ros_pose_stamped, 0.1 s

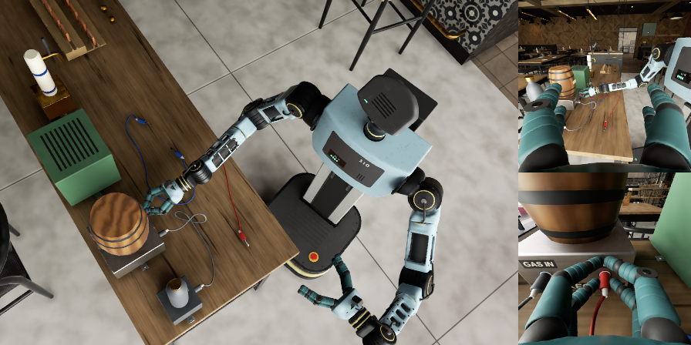R 589 -443 71, 93 -25 -27, -26 -97 0, 0, tips 18 -9 130, 19 7 130, -19 15 132, -19 -14 132. L 471 142 406, -15 -99 -7, -99 15 -2, 112, tips 19 66 131, 19 -66 131, -19 -66 131, -19 66 131. Base. Camera 869 61 1683, -37 -17 -91, -64 76 12
right_pose: {position: {x: 0.5889, y: -0.4433, z: 0.0715}, orientation: {x: 0.791, y: -0.103, z: 0.598, w: 0.080}}
right_gripper: {position: 0.0000}
right_thumb: {thumb_x: 0.0184, thumb_y: -0.0087, thumb_z: 0.1298}
right_index: {index_x: 0.0186, index_y: 0.0068, index_z: 0.1298}
right_middle: {middle_x: -0.0186, middle_y: 0.0147, middle_z: 0.1323}
right_ring: {ring_x: -0.0186, ring_y: -0.0137, ring_z: 0.1317}
left_pose: {position: {x: 0.4711, y: 0.1420, z: 0.4059}, orientation: {x: 0.471, y: -0.559, z: 0.449, w: 0.514}}
left_gripper: {position: 0.1117}
left_thumb: {thumb_x: 0.0186, thumb_y: 0.0661, thumb_z: 0.1310}
left_index: {index_x: 0.0186, index_y: -0.0662, index_z: 0.1310}
left_middle: {middle_x: -0.0186, middle_y: -0.0662, middle_z: 0.1310}
left_ring: {ring_x: -0.0186, ring_y: 0.0661, ring_z: 0.1310}
base: {forward: 0.0000, left: 0.0000, turn_left: 0.000}

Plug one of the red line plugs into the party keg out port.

right_pose: {position: {x: 0.5920, y: -0.4449, z: 0.0700}, orientation: {x: 0.790, y: -0.104, z: 0.599, w: 0.080}}
right_gripper: {position: 0.0056}
right_thumb: {thumb_x: 0.0184, thumb_y: -0.0107, thumb_z: 0.1318}
right_index: {index_x: 0.0186, index_y: 0.0118, index_z: 0.1318}
right_middle: {middle_x: -0.0186, middle_y: 0.0057, middle_z: 0.1303}
right_ring: {ring_x: -0.0186, ring_y: -0.0075, ring_z: 0.1305}
left_pose: {position: {x: 0.4723, y: 0.1417, z: 0.4055}, orientation: {x: 0.471, y: -0.559, z: 0.449, w: 0.514}}
